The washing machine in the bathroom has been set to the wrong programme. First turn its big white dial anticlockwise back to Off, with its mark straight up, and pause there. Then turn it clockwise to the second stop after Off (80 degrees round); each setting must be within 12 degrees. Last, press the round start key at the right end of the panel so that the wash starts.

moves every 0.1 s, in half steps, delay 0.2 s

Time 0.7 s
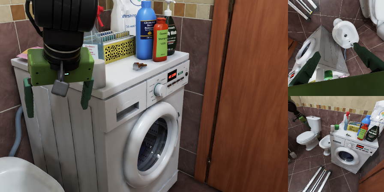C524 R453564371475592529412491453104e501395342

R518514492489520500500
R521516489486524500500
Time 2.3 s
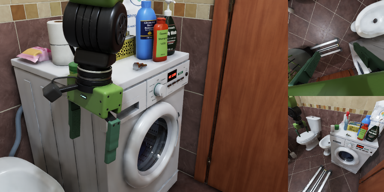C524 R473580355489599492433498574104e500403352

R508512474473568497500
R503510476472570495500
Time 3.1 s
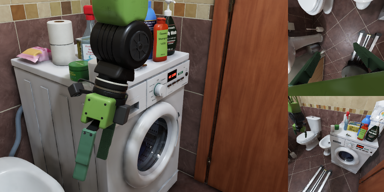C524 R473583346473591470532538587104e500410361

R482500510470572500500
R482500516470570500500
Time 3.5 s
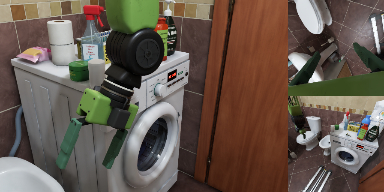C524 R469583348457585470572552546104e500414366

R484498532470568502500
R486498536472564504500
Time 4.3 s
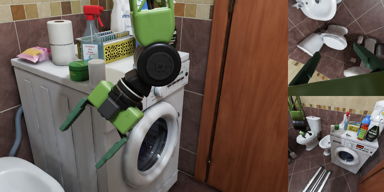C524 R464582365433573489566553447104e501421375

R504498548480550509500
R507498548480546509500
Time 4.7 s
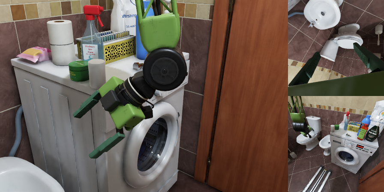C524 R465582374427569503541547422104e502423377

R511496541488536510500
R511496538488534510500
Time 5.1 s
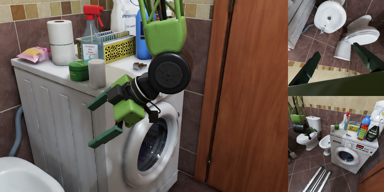C524 R467581385425563518510537408104e502426381

R512496528492524509500
R512498525493522507500
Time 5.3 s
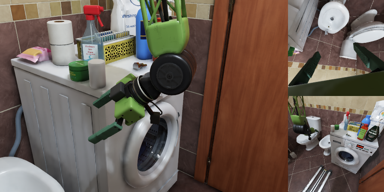C524 R469580388425562523499534406104e503426382

R511498521495518506500
R509498517496514504500
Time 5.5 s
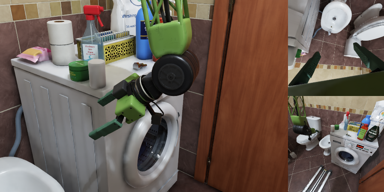C524 R470580391425561527490531405104e503427382

R506500514497510503500
R503500508499506504500
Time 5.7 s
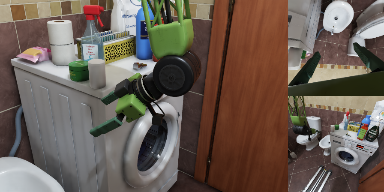C524 R471580393426560530485529405104e503428383

R502498504
R501500501500502500500
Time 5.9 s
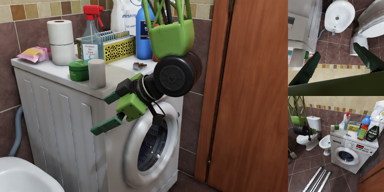C524 R471580394426559532482528406104e503428383

hold
hold
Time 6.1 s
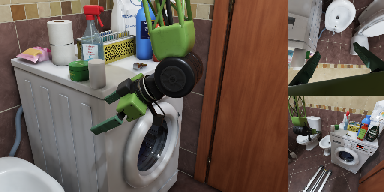C524 R471580394426559532481528406104e503428383

hold
B500500499
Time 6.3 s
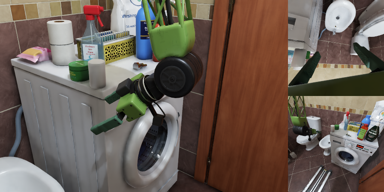C524 R471580394426559532481528406104e503428383

B500500491
B500500477
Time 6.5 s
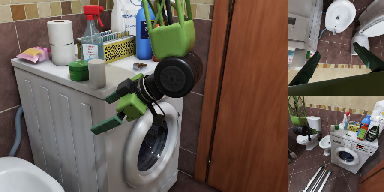C524 R471580394426559532481528406104e503428383

R500500503 B500500462
B500500449
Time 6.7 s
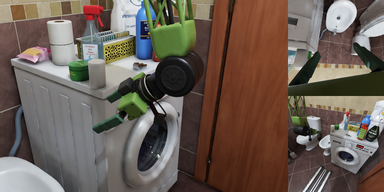C524 R473580397427559534479528406104e504428384

B500500439
B500500432
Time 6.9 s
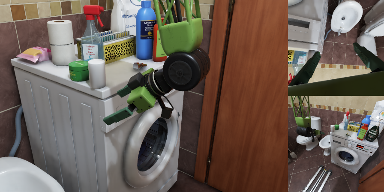C524 R483580413430559540471528408104e514428399

B500500429
B500500429
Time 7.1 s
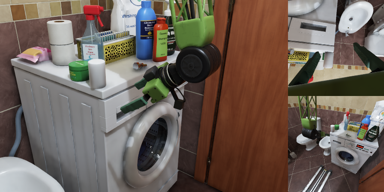C524 R497580430434559547462528412104e526428413

B500500432
B500500438
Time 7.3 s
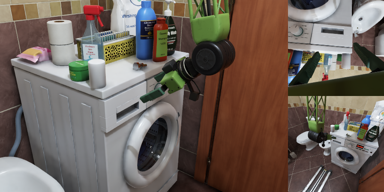C524 R509580442438559552455528415104e533428419

B500500448
B500500461
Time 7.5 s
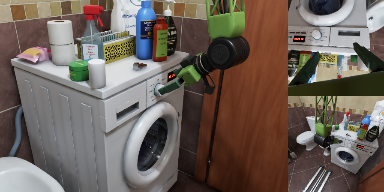C524 R529580459445559559445528421104e554428436

B500500475
hold
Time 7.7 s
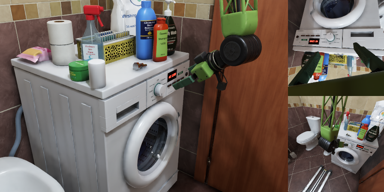C524 R540580467449559562440528425104e563428443

hold
hold
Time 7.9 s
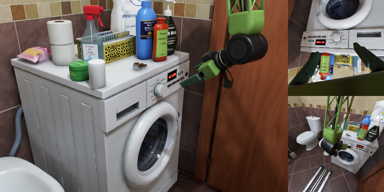C524 R544580469450559563439528426104e566428444

hold
hold
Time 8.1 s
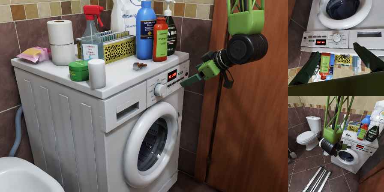C524 R543580469450559563439528426104e566428444

R500500500500500500466
hold
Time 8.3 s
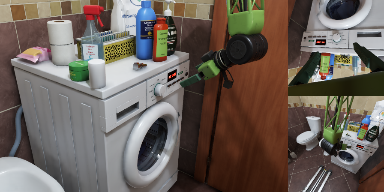C524 R543580469450559563439528426104e566428444

hold
hold
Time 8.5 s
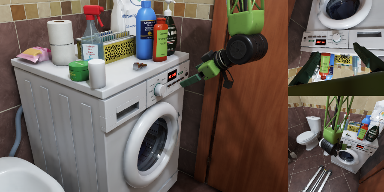C524 R543580469450559563439528426096e566428444

hold
hold
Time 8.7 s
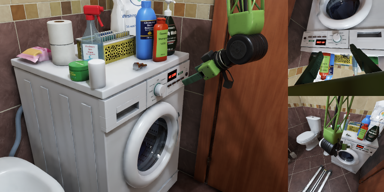C524 R543580469450559563439528426070e566428444

hold
hold
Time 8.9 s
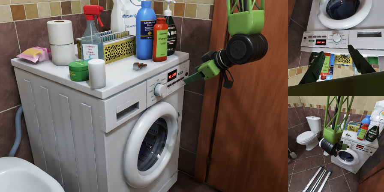C524 R543580469450559563439528426070e566428444

R493514510506496505500
R488530522513494512500
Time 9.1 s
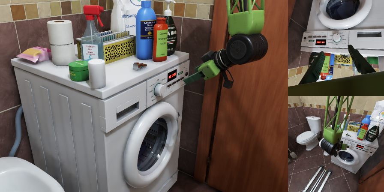C524 R543580469450559563439528426070e566428444

R480550536516492518500
R473560543519488521500
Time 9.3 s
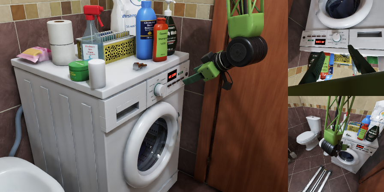C524 R542583471446554565439529426070e567435447

R469564548522488521500
R466562551523488522500
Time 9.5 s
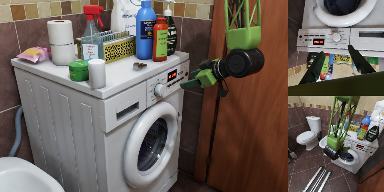C524 R539589476440546566440529425070e568446451

R461558551522488523500
R459554552522488523500
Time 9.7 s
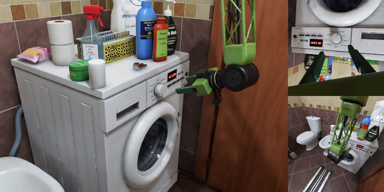C524 R535596481434535566441531425070e569459454

R458544551523488522500
R456534547523488522500
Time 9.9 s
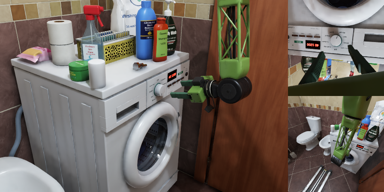C524 R530602487429524566442531425070e570472456

R458520542519488521500
R460508534516490518500
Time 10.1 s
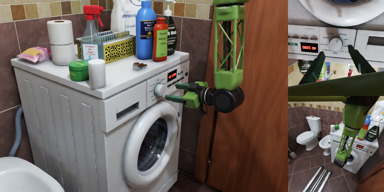C524 R526606492424513564442533425070e571482457

R466500528512494511500
R471500522506498505500
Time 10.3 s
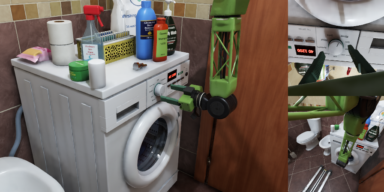C524 R521607496421504561443533425070e571489457

R479498516
R486500512
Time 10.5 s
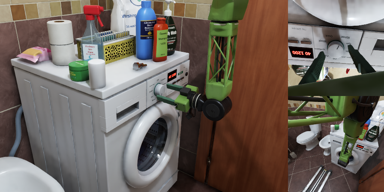C524 R518607498420500561443534425070e570491456

hold
hold
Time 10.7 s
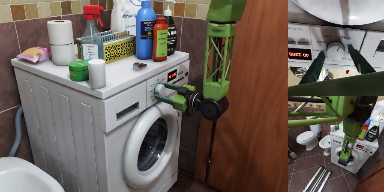C524 R517607499420500561443534425070e570491456

R500500500500500500471
hold
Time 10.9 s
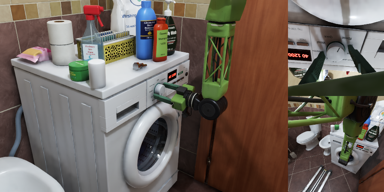C524 R516607500420500561443534425070e570491456

hold
hold
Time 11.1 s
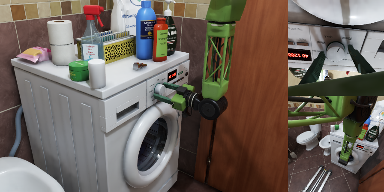C524 R516607500420500561443534425060e569491456

hold
hold
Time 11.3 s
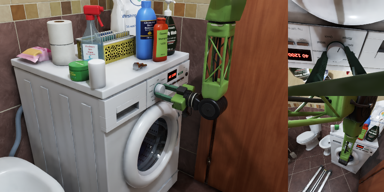C524 R516607500421500561443534425050e570491456

hold
hold
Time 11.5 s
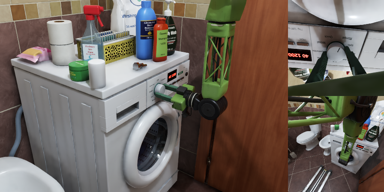C524 R516607500421500561443534425049e570491456

R499502499518500487500
R499502499536500471500
